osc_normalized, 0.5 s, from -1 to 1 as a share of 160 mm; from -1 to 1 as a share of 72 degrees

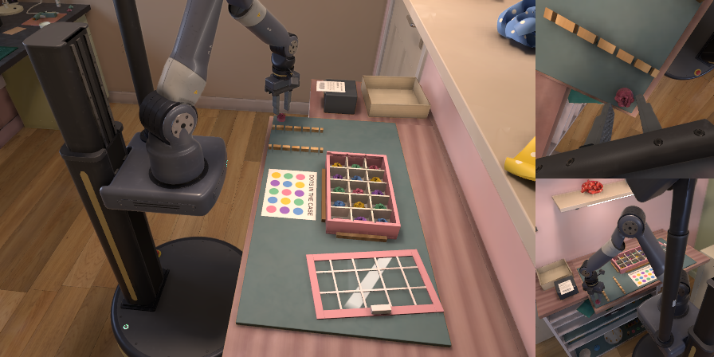R 321 339 55, 0 0 -100, -71 -70 0, 35. Base. Camera 391 -794 734, -8 75 -66, 99 10 0

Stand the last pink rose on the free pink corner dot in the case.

[-0.002, -0.003, -0.111, 0.000, 0.000, 0.000, 0.32, 0.000, 0.000, 0.000]
